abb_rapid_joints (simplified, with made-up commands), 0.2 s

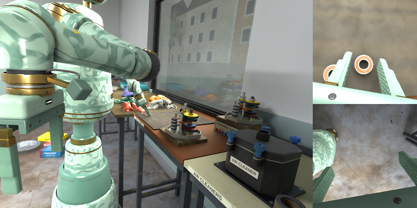R joints 70 14 97 117 67 123 6, 141 -580 165, 0 0 -100, 0 -100 0, 110. L joints 37 62 -86 127 33 -84 -63, 335 272 20, 49 9 -87, 17 -98 0, 44. Torso joints 442. Base. Camera 322 -858 338, 5 98 -21, 100 -4 6
T_ROB_R: MoveAbsJ [70.2,14.4,96.8,117.4,67.3,123.2,5.7], v10, fine, tool0;
T_ROB_R: g_MoveTo 110.0;
T_ROB_L: MoveAbsJ [36.7,62.0,-85.7,127.3,32.7,-83.8,-62.7], v10, fine, tool0;
T_ROB_L: g_MoveTo 43.9;
Set_torso [442.0];
Set_base [0.0,0.0,0.0];

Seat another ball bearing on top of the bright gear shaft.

T_ROB_L: MoveAbsJ [36.6,61.9,-85.7,127.0,32.5,-83.6,-62.7], v10, fine, tool0;
Set_base [0.1,-0.1,0.0];
